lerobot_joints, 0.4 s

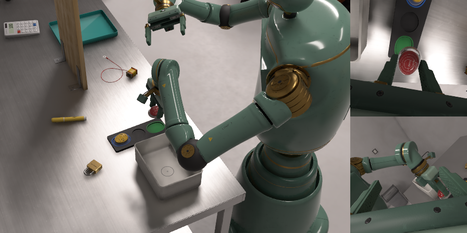R joints 51 32 -26 102 -82 85 -57, 476 -70 312, -16 98 -7, 92 12 -38, 110. L joints 65 27 -60 111 98 -120 -32, 482 73 107, 16 -18 -97, 60 -77 24, 40. Torso joints 258. Camera 287 1333 1340, 7 -71 -70, -99 -13 3
{"right_j1.pos": 50.7, "right_j2.pos": 32.1, "right_j3.pos": -25.8, "right_j4.pos": 101.7, "right_j5.pos": -82.3, "right_j6.pos": 85.2, "right_j7.pos": -57.3, "right_grip.pos": 100, "left_j1.pos": 64.7, "left_j2.pos": 27.0, "left_j3.pos": -60.5, "left_j4.pos": 110.6, "left_j5.pos": 97.6, "left_j6.pos": -119.6, "left_j7.pos": -32.4, "left_grip.pos": 37, "t1.pos": 257.7}

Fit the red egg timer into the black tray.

{"right_j1.pos": 50.7, "right_j2.pos": 32.0, "right_j3.pos": -25.8, "right_j4.pos": 101.7, "right_j5.pos": -82.3, "right_j6.pos": 85.2, "right_j7.pos": -57.3, "right_grip.pos": 100, "left_j1.pos": 67.3, "left_j2.pos": 19.8, "left_j3.pos": -67.3, "left_j4.pos": 96.4, "left_j5.pos": 102.3, "left_j6.pos": -124.4, "left_j7.pos": -36.1, "left_grip.pos": 27, "t1.pos": 257.8}
